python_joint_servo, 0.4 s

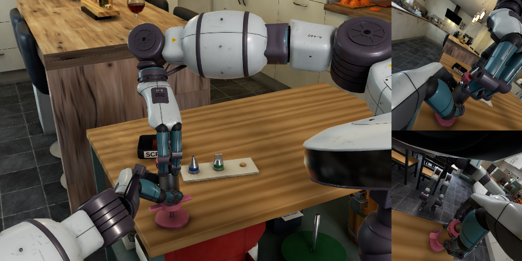R joints 151 10 -106 71 -28 99 73, 692 99 164, 0 2 -100, -97 24 0, 58, tips 22 17 154, 30 96 155, 6 96 155. L joints 113 70 -79 133 38 -35 124, 695 106 85, 22 -86 -47, -97 -25 0, 39, tips 22 -26 153, 30 -85 154, 6 -85 154. Torso joints 275. Camera -120 368 647, 83 -34 -44, -39 -92 -3
right.servo_j([2.628, 0.180, -1.851, 1.238, -0.495, 1.725, 1.266])
right.gripper.move(0.058)
right.move_thumb(0.022, 0.017, 0.154)
right.move_index(0.030, 0.096, 0.155)
right.move_middle(0.006, 0.096, 0.155)
left.servo_j([1.969, 1.223, -1.386, 2.314, 0.667, -0.617, 2.172])
left.gripper.move(0.039)
left.move_thumb(0.022, -0.026, 0.153)
left.move_index(0.030, -0.085, 0.154)
left.move_middle(0.006, -0.085, 0.154)
torso.move(0.275)

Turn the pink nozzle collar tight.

right.servo_j([2.708, 0.018, -1.957, 1.190, -0.660, 2.013, 0.505])
right.gripper.move(0.060)
right.move_index(0.030, 0.098, 0.155)
right.move_middle(0.006, 0.098, 0.155)
left.servo_j([1.969, 1.225, -1.384, 2.315, 0.667, -0.615, 2.174])
left.gripper.move(0.024)
left.move_thumb(0.025, -0.058, 0.144)
left.move_index(0.029, -0.064, 0.148)
left.move_middle(0.007, -0.075, 0.151)
